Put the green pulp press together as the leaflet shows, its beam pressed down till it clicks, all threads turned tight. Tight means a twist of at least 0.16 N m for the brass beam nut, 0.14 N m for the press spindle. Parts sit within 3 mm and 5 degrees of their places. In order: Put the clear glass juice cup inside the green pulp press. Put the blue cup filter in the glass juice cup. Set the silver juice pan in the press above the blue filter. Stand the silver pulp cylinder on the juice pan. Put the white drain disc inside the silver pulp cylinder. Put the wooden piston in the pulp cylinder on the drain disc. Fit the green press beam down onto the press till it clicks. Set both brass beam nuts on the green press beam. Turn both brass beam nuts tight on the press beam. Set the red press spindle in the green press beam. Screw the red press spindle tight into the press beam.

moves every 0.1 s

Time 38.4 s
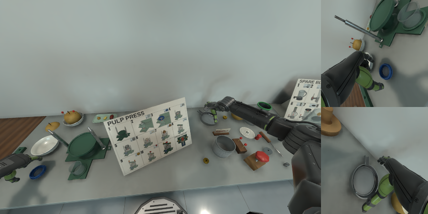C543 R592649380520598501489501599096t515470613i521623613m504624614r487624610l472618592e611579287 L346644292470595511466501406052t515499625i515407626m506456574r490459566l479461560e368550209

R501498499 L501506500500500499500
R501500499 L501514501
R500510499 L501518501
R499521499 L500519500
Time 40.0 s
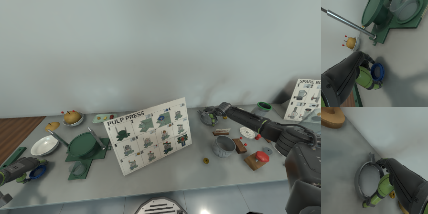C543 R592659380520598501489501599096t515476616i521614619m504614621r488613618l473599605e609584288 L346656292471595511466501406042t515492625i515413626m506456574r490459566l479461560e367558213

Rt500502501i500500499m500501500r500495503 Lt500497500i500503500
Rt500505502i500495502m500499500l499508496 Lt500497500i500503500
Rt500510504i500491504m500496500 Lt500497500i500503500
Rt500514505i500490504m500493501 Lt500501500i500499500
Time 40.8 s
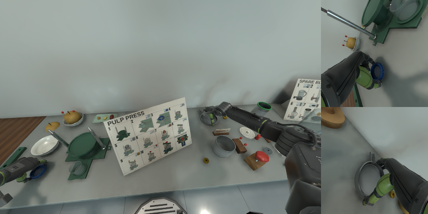C543 R592659380521598501489502599096t516480619i521615619m504614621r487610620l472606601e609584288 L346656293471595511466501406037t515489625i515417626m506456572r490459564l479461558e367558213

Lt501488499i501511499m500500497r500500497l501499497
Lt500491499i500508499m500500497r500500497
Lt500493500i500507500m500500497r500500497l500500498
Rt498510502r501496501 Lt501493500m500500497r500499498l500499498
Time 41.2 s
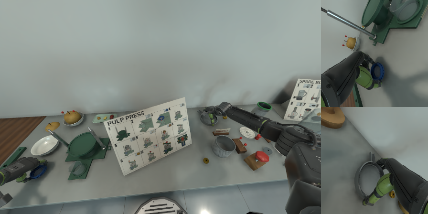C543 R592659380521598501489502599096t516480619i521615619m504614621r487610620l472606601e609584288 L346656292471595511466501406037t514488624i515417625m506456568r490459560l479460555e367558213

R501498499 L500497499
R501488499 L500487499
R500475497501499500500 L501474499
R497463489501493500500t497509502m500492501 L503460499t501492499i501508499m500500501
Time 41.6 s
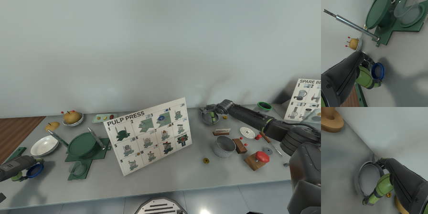C543 R591652378521598502487501599096t516481619i521615619m504615621r488610620l472606601e611582286 L346648292471595511466501406034t515487625i515419626m506456566r490459559l479459553e367554210

R494458480500487500500e522477482 L506451499500502500500t500490499i501509499m500499500r499499499
R493462475500484500500e522478479 L512448499500504500500t500489499i501511499m500499499l500500499
R493471473500482500500e519483479 L519450500500506500500t500487498i501512499m500499498r500499498
R493477474500481500500 L528454502500509500500
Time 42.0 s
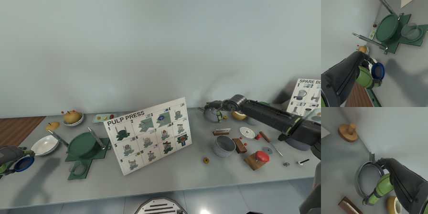C543 R588638369520598507463501593096t516481619i521615619m504614621r488610620l472606601e620573278 L352626292471595513460500408033t515486624i515419625m506455565r490458558l478459553e371541204

R492481475500481500500t496508502m501492502r501495501 L534459502500511499500m500500498r500499498l500499498
R492483476499481501500 L539465502500513499500
R493485476499481501500 L544471502500515500500
R494486477500481500500 L548476502500517500500
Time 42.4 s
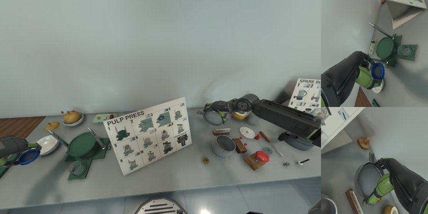C543 R584631359517598511438502579096t515480619i521614619m505614621r488610620l472606601e625569270 L370612293474595518441500419033t515485624i515419625m506455564r490457556l478458551e375534199

R494487478500482500500 L549479502500518499500
R493488479500482500500 L550481503500518499500
R493489479500481500500 L549482503500518499500e498500504
R494489480499481500500 L549483503500518500500
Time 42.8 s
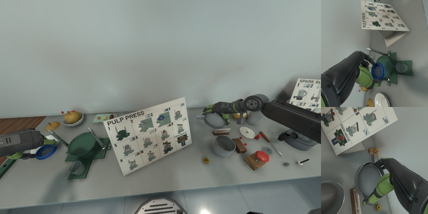C543 R582627351514598515421502561096t515480619i521614619m505614621r488610620l472606601e628567264 L390605295479595524424500435033t515485624i515419625m506455564r490457556l478458551e375534199

R494489480499482500500 L550483503500519500500
R495489480500482500500 L549482503500519499500
R494489480500481500500 L548482503500519499500
R494489481500481500500 L548482503500518499500
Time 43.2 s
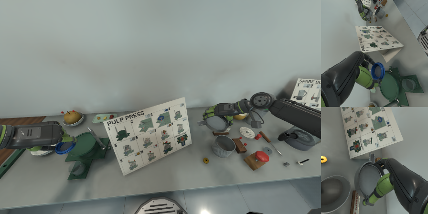C543 R578622341508598517405502532096t515480619i521614619m505614621r488610620l472606601e629565261 L414596296487595529407499463033t515485624i515419625m506455564r490457556l478458551e371539205

R494490481500482500500 L548482503500518499500
R495490482499483500500 L547483503500518499500
R495491482499483500500t498508502m500492502 L545484503500517499500
R495490482500482500500 L545483503500517500500e497567570
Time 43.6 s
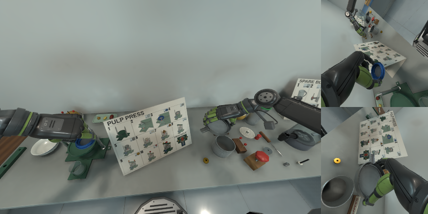C543 R576619333503598518400502506096t515480619i521614619m505614621r488610620l472606601e629565259 L435589297496595532401500489033t515485624i515419625m506455564r490457556l478458551e365557224

R495490481500482500500 L547482503500518500500e511558582
R495489481500482500500 L550482504500518500500e523539585
R495489481500482500500 L551482504500518500500e530522579
R494489480499482500500 L551483502500518500500e536508571
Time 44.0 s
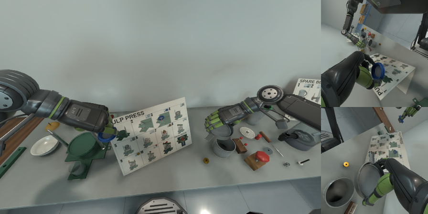C543 R573614325498598518402502478096t516480619i521614619m504614621r488609620l472606601e630564258 L457581299504595532401499516033t515485624i515419625m506455564r490457556l478458551e374575259

R494489479499482500500 L551484502500518499500
R494489479500481500500 L550489502500517499500
R493489479500481500500 L547496502500516499500
R492488479500482500500 L533506501500512499500
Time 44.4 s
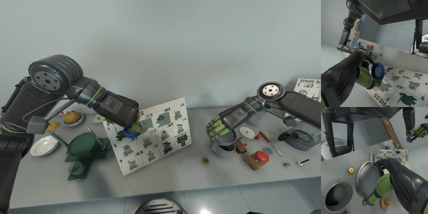C543 R570610316493598516413501451096t516480619i521614619m504614621r488609620l472606601e629563259 L478578300512595529408499540033t515485624i515419625m506455564r490457556l478458551e391576284

R492487478500482500500 L516515500500506500500
R492487477500482500500 L504513498
R491487476499482500500
R492487476499481500500 L499500499501500499500
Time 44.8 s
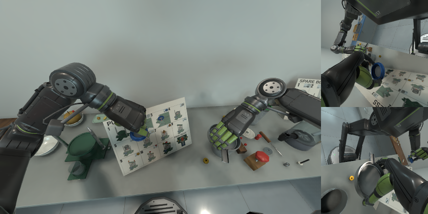C543 R567606308488598514427501432096t516480619i521614619m504614621r488609620l472606601e629563260 L480583300512595529410499543033t515485624i515419625m506455564r490457556l478458551e395579286

R493487476500481499500
R492487476500483499500e500495504
R492488477500485500500
R493489480499487500500
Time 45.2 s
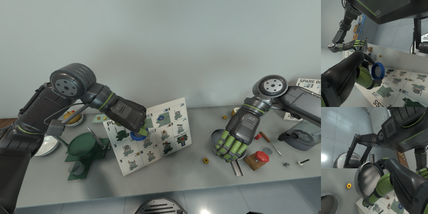C543 R564601298486598510447501415096t516480619i521614619m504614621r488609620l472606601e628562261 L481583301513595529410499543033t515485624i515419625m506455564r490457556l478458551e395579286

R494490483499489500500
R496493489500493500500
R498497495
Rt498508502i499490504m500491502r500495502
hold
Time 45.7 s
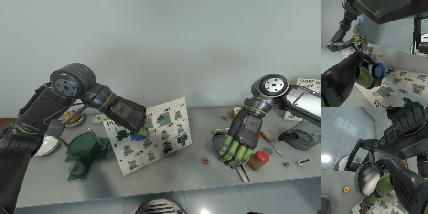C543 R563598293485598508458501409096t516480619i521614619m504614621r488609620l472606601e628561262 L481583301513595529410499543033t515485624i515419625m506455564r490457556l478458551e395579286

hold
Rr501494502
R498498499 L498499498
R497498499 L497499498
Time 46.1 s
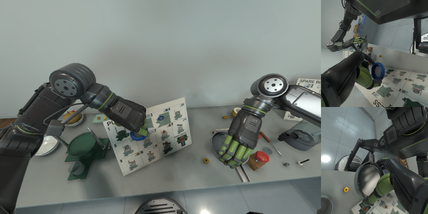C543 R562598294485598508457501410096t516479619i521614620m504613621r488609621l472606601e628561262 L480583301513595529410499543033t515485624i515419625m506455564r490457556l478458551e395579286

hold
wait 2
B500501500
B500507500
B500516500
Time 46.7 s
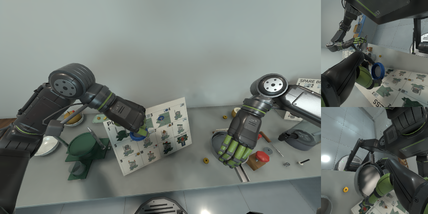C543 R562598294484598508457501410096t516479619i521614620m504613622r488609621l472606601e627562263 L480583301512595529410499543033t515485624i515419625m506455564r490457556l478458551e393579285

B500527499
B500536499
B499545500
B499551500
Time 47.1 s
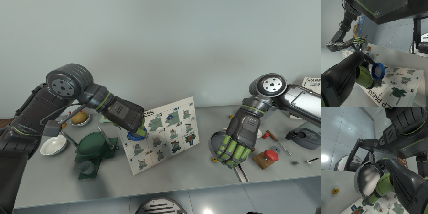C543 R561598293485598508457501410096t516479619i521614620m504613622r488609621l472606601e627562263 L479583301513595529410499543033t515485624i515419625m506455564r490457556l478458551e392579284

Rt496509502i499491503r501495501 B500556499
B500560499
B499563499
B499563499
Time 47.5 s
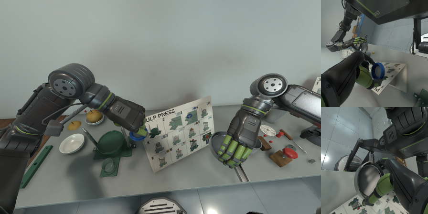C543 R562598294485598508457501410096t516479619i521614620m504613621r488609621l472606601e628562263 L480583301513595529410499543033t515485624i515419625m506455564r490457556l478458551e394579285

L498499498 B499562499
B499559500
B500555500
R501499499 B500549499
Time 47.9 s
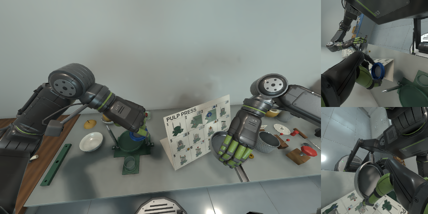C543 R563598294485599508457501410096t516479619i521614620m504613621r488609621l472606601e629562263 L480583301513595530410499543033t515485624i515419625m506455564r490457556l478458551e395579285

B500541499
B499532500
B500523500
B500513500
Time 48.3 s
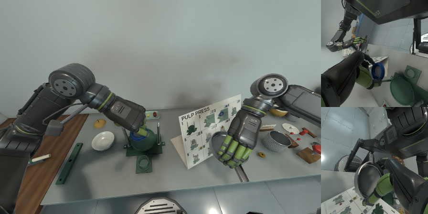C543 R563598294485599508457501410096t516479619i521614620m504613621r488609621l472606601e630562263 L481583301513595529410499543033t515485624i515419625m506455564r490457556l478458551e396579285

hold
hold
hold
hold
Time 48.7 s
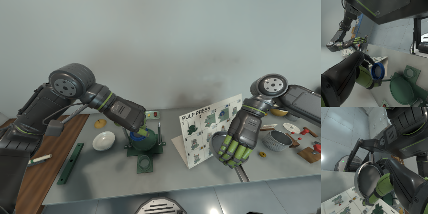C543 R562598294485598508457501410096t516479619i521614620m504613621r488609621l472606601e627562263 L480583301513595529410499543033t515485624i515419625m506455564r490457556l478458551e394579285

R497498499500500500500
hold
hold
hold
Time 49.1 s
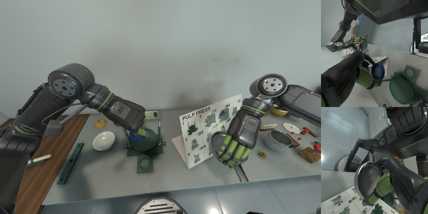C543 R562598294485598508457501410096t516479619i521614620m504613621r488609621l472606601e628562263 L480583301513595529410499543033t515485624i515419625m506455564r490457556l478458551e394579285

hold
L498511498500503500500
L497524498500506499500
L496536499500507499500
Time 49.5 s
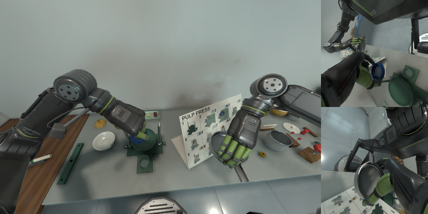C543 R562598294484598508457500410096t516479619i521614620m504613621r488609621l472606601e628562263 L480588300514595529412499547033t515485624i515419625m506455564r490457556l478458551e393583283

L495544499500507500500
L496548498500507500500
L497550498500506499500
L498550498500504499500
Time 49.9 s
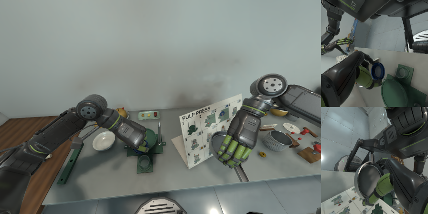C543 R562598294485598508457500410096t516479619i521614620m504613621r488609621l472606601e628562263 L479609301518595527417500555033t515485624i515419625m506455564r490457556l478458551e391594274

L498550499500502500500
L499547499
L499544499
L499534499
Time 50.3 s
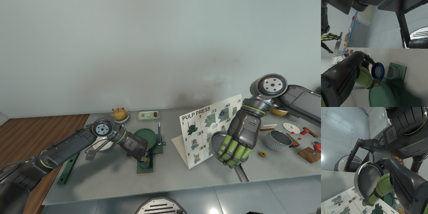C543 R562598294485598508457500410096t516479619i521614620m504613621r488609621l472606601e628562263 L479630301519595526418501557033t515485624i515419625m506455564r490457556l478458551e391603266

Rt495509502i500491503r501494502 L499524499
L499512499
hold
hold
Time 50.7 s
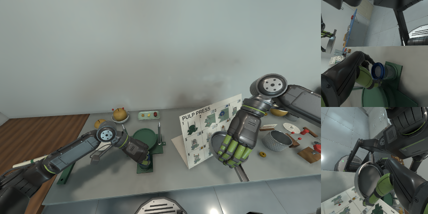C543 R562598294485598508457500410096t515479618i521613620m504613621r488609621l472606601e628562263 L479637301519595526418501557033t515485624i515419625m506455564r490457556l478458551e391605264

L499499499500501500500
hold
L499499499500500500500
hold
hold
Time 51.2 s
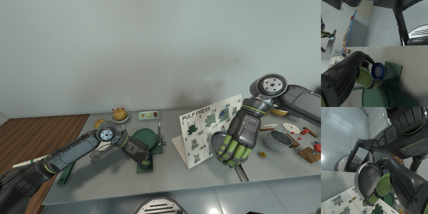C543 R562598294485598508457500410096t515479618i521613620m504613621r488609621l472606601e628562263 L478637301519595526418500557033t515485624i515419625m506455564r490457556l478458551e391605264

Rt498509502r501495501 L500504498
L500509498
L499510499
L499508499
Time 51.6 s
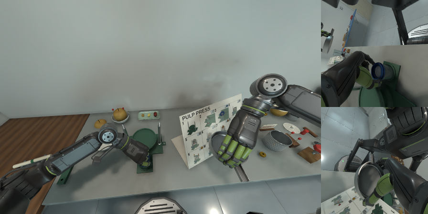C543 R562598294485598508457500410096t515479618i521613620m504613621r488609621l472606601e628562263 L478641301519595526418500557033t515485624i515419625m506455564r490457556l478458551e391606263

Rr501494502 L500507499
L500507499
L499504499
hold
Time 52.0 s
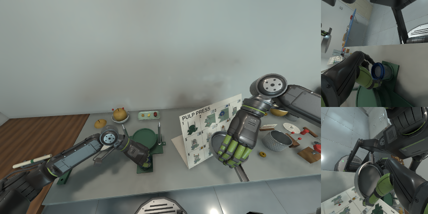C543 R562598294485598508457500410096t515479618i521613620m504613621r488609621l472606601e628562263 L479643301519595526418501557033t515485624i515419625m506455564r490457556l478458551e391607262

L499500499
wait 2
Lt500494500i500506500
Lt501500500i500500501
Lt500502500i500498500
Lt500504500i500496500
Lt500511500i500490499m500501503r500501502l500501501
Lt501512500i501490500m500501506r500502504l500500503
